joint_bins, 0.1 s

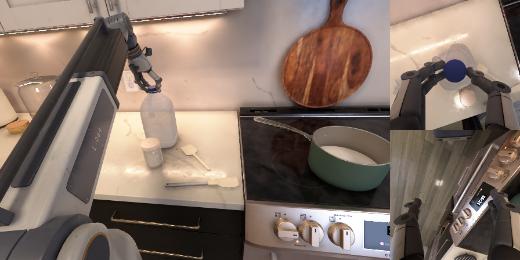R joints -14 102 227 0 -102 -76, 663 -13 161, 0 0 -100, 0 100 0, 126, tips 0 -75 146, 12 74 147, -12 74 147. L joints 73 110 192 11 -91 59, 290 780 247, 28 24 -93, 64 -76 0, 36, tips 0 29 145, 12 -26 146, -12 -24 147. Torso joints 678. Camera 213 7 483, 25 82 -51, 94 -34 -8

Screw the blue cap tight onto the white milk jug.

128 128 128 128 128 128 255 128 128 128 128 128 128 128 128 128 127 129 129 125 127 137 87 128 131 128 128 125 128 128 124 128 128
